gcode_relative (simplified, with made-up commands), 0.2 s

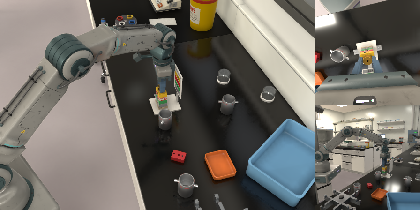R 700 0 108, -1 1 -100, 53 85 1, 27. Camera 95 -659 937, 46 52 -72, 74 -67 -1

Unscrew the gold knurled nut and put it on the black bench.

G91 G1 X0.0 Y0.0 Z0.0 A-0.3 B-0.6 C25.6 S0.0
